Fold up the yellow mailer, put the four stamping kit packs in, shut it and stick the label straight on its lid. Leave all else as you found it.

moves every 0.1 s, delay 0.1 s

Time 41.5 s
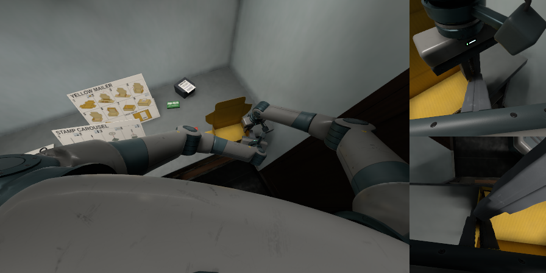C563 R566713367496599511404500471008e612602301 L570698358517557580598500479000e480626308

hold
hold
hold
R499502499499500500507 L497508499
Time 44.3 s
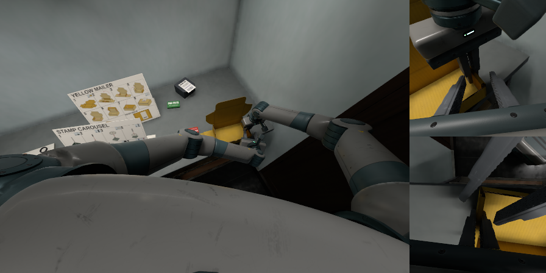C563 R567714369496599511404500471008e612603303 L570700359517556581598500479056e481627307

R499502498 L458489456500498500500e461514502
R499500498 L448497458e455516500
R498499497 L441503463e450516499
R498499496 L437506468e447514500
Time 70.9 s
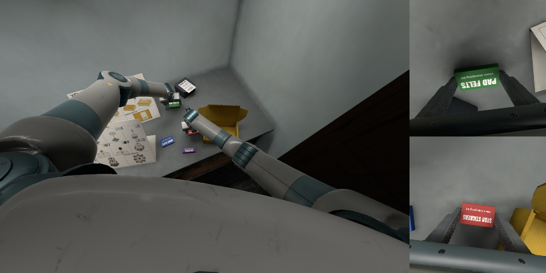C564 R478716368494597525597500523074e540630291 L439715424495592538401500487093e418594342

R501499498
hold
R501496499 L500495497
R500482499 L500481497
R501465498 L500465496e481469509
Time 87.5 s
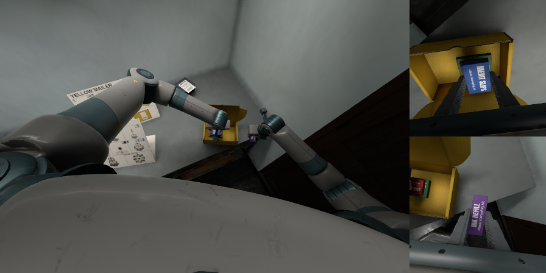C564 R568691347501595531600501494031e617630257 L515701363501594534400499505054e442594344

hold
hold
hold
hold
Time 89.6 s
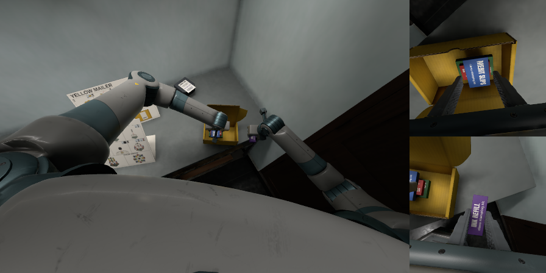C564 R568691347501595531600500494031e617631257 L516701363502594534400500506068e441594344

R469501512 L447480488
R458502517 L426491488
R452502519 L417494488500500500500
R451502519 L415495487
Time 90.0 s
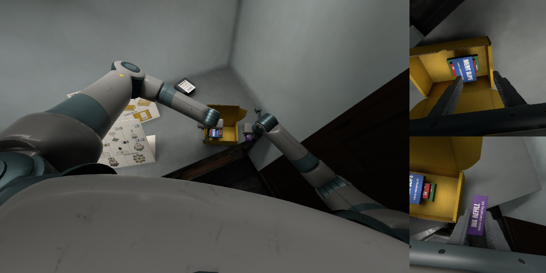C563 R561692350501595531600500494031e611633262 L502693359502594534400500506068e427587347

R452502519 L416495486
R453502519 L418495486
R456505518 L422495487
R468519515499500500500e470503520 L444496490
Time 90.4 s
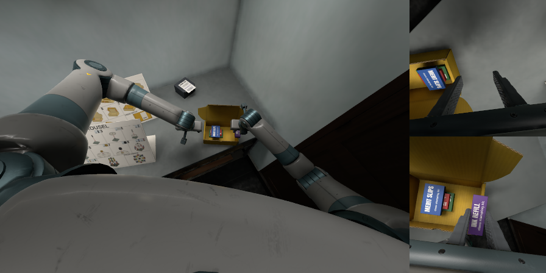C564 R546693357502595530600500494031e599636270 L476691355502594534400500506068e403583342

R483535511498500500500 L469498494
R495546507496500501500
R501548505496500501500
R501542502495500501500
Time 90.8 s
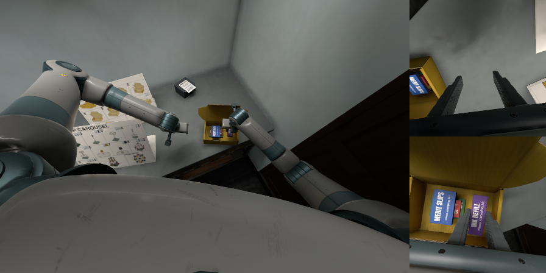C564 R538702361502596528600500494031e590637276 L462690353502594534400500506068e390580337

R501533500495500501500
R499519499
hold
R500502499
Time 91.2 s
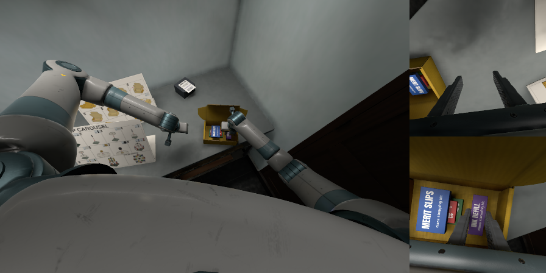C564 R538714362501597523600500494031e585638277 L461690353502594534400500506068e390580337

R501500499
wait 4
R502500499 L502499499
R503500499
hold
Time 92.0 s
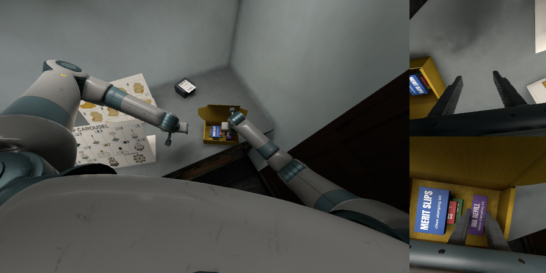C564 R538715362501597522600501494031e585638277 L462690353502594534400500506068e390580337

hold
hold
R501500499500500500512 L508492507495485495476
R501496498501500500500 L515485515491469491500e506493506
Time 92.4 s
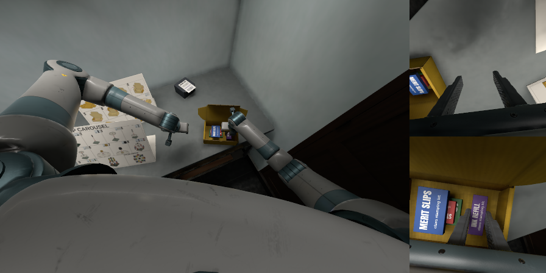C564 R538715362501597522600501494031e585638277 L462690353502594534400500506068e390580337

R501476497503500499500 L522478523487456487500e508490508
R501453496506500499500 L525476524485452485500
R505439493507500499500 L526475524485450485500
R511439489507500500500 L526475524485450484500
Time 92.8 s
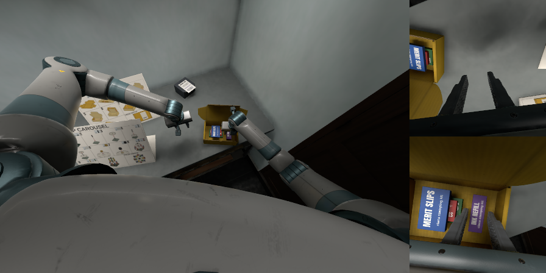C564 R538709361501597525600500494043e588638276 L467685359502597523407510466044e392578338

R530453484e538491487 L527475524485450484500
R547469481 L527475525485451484500
R556480483500497500500 L528475526485451485500
R554483488500492500500 L527476528485453486500
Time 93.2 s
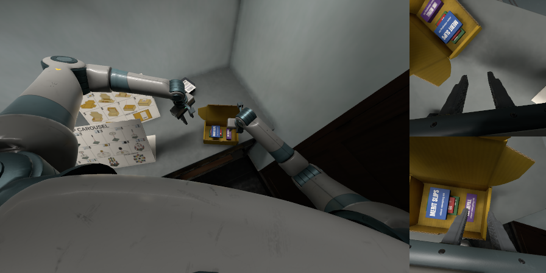C564 R546693358502595531600500494043e599636271 L476678368511599509443514419044e393578339

R542481499500477499500 L523480534484461489500
R528479508499461498500 L518486539483471493500
R517476517499449497500 L516498536483483497500
R510475521499443497500 L518511526484492499500
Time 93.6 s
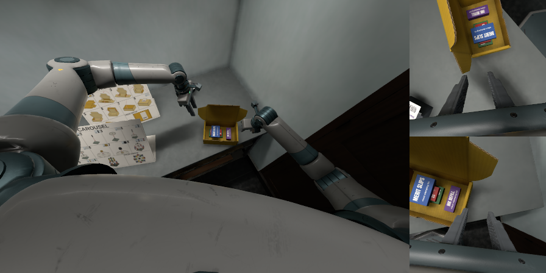C563 R560687356496595531599499515043e614628268 L483671379522598499488501401044e397579341

R507474523499442497500 L522524511486498500500
R506473523499441497500 L524529499489500500500e547520507
R505472523499441497500 L518523494493500500500e534515504
R506473524499442497500
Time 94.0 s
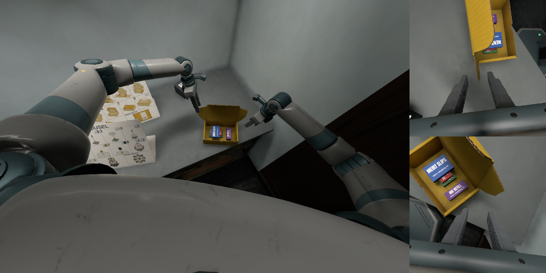C564 R563679363482596522570497572043e623615278 L490677384523596483494483402044e411584344

R506476529496449498500 L502504497
R505481534493459500500
R499493535488474501500
R492506531486486502500
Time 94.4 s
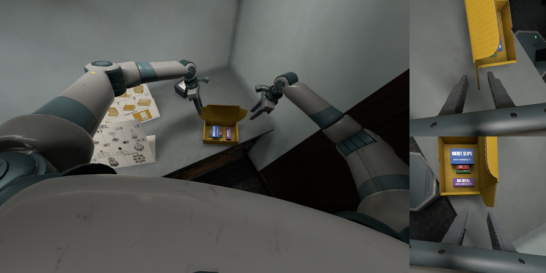C564 R565672373476597505517499598043e621603293 L492680384523595480495481402044e415586345

R481521517485495501500
R476529505487499500500
R480525497
R488514496496500499500
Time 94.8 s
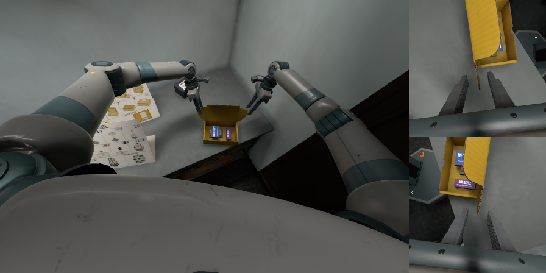C564 R561677380474596486505516599043e604599308 L492680383523595480495481402044e415586344

hold
R499500498500500500500
hold
hold
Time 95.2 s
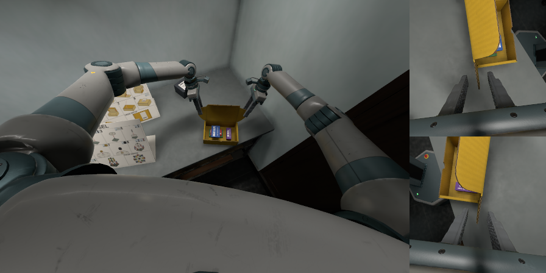C564 R558680380475595482505520598043e599600310 L492680383523595480495481402044e415585345

hold
R500499498
R499498498
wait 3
R500499499500500500460 L500499499500500500460
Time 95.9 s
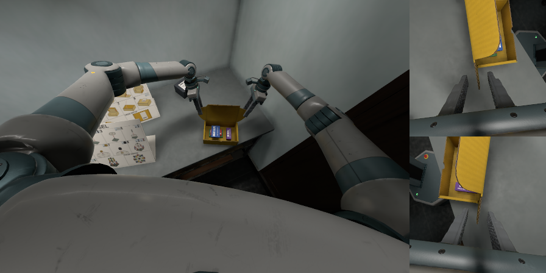C564 R558680380475595483505519598043e599600310 L492680383523595480495481402044e415586344

R500499499500500500460 L500499499500500500460
R500499499500500500460 L500499499500500500460
R500499498500500500487 L500499499500500500489
R500498498500502499500 L500499498500498501500
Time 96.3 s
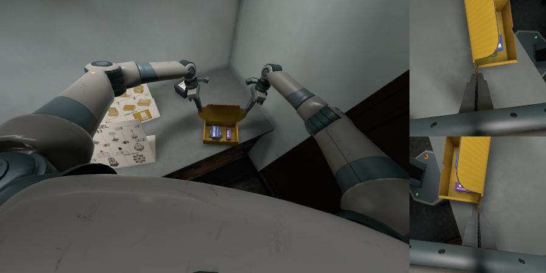C564 R558680380475595483505519598002e599600310 L492680383523595480495481402002e415586344

R498498494500516497500 L501498494500484503500
R497497490500531494500 L501497490501469506500
R494496487500542492500 L503496486502457508500
R492496485501546491500 L505496484502453509500
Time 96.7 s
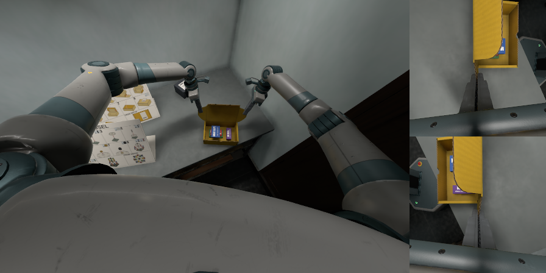C564 R558680378475596488526519595001e602602307 L492680382523596485515481403001e413585344

R491497485502549491500 L508497483503451509500e493516491
R489497485503550491500 L509497483504451508500e499524489
R487498485504551492500 L511498484505450508500
R486499486504550493500 L512498486505450507500
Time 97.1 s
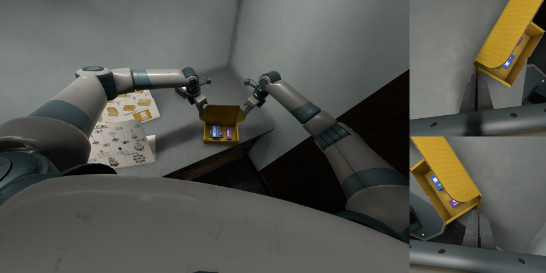C564 R555679374483598503573511568001e609608299 L494679377518598501565489425001e408588341

R486499488504549494500e491519489 L513499487505451506500
R486500490505546495500 L513500489505453505500
R487500491505543496500 L513500490505457504500
R488501492506538497500 L512501491506462503500
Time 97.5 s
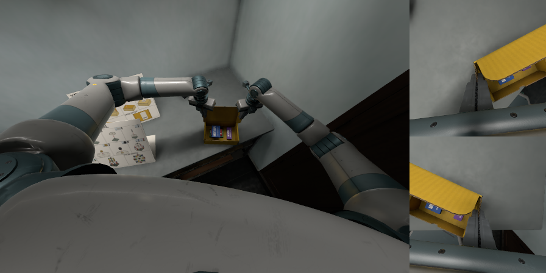C564 R551679371495599515598502520001e607614294 L498679373507599514595497470001e412594340

R491503489512527498500 L508503488512473501500
R494507485519515499500 L503507484519485500500
R497509481524506499500 L500509481524494499500e497521486
R499511480526501499500 L499511480526499499500
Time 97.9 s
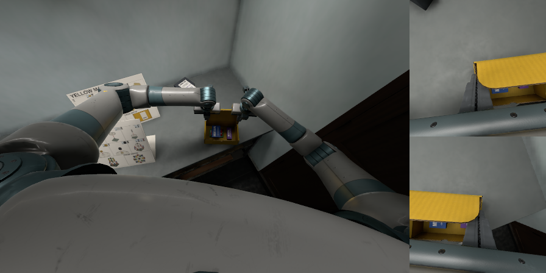C564 R548680367503595530599500490001e605622288 L501680369500595530600500500001e418601337

R499512481526500498500 L498513481526500499500
R499512483525500498500 L498514483525500499500
R499513485525500498500 L498515484525500498500
R499514486525500498500 L498516485525500498500e506530477
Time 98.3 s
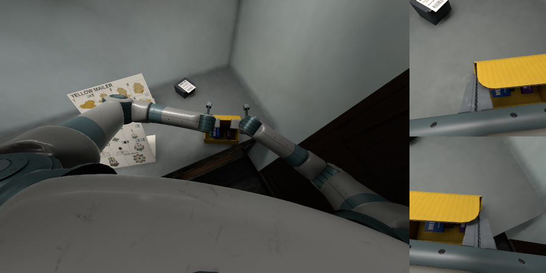C563 R548685362504582557599503490001e610630271 L500684365501582557600499500001e417609332

R499515486525500498500 L498517485525500499500
R499515487523500498500e496517456 L499516486523500499500
R499511490517500499500 L499512489517500499500
R499505494
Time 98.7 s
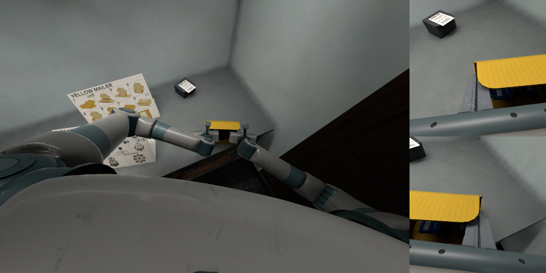C563 R548690358505563578599504491001e610637254 L500689361502563578600497499001e419619325

hold
hold
hold
hold
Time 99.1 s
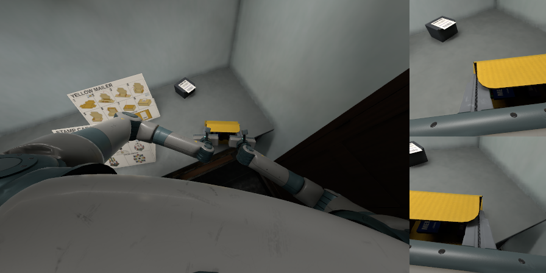C563 R547691357505559581599504491001e609638250 L500690360503559581600497499001e420622322

R500499499500500500540
R500499499500500500540
R499499499500500500529
hold
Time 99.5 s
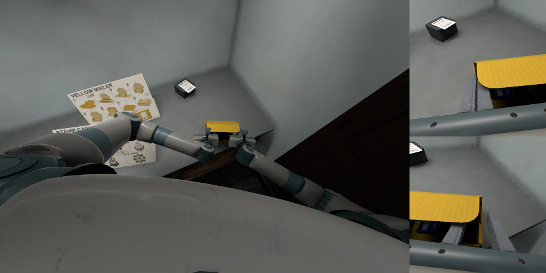C563 R547691357505559581600504491041e609638250 L500690360502559581600497499001e420622322

R499493491
R500480473
R507469459498496497500e527487481
R520463453494487494500e552468486
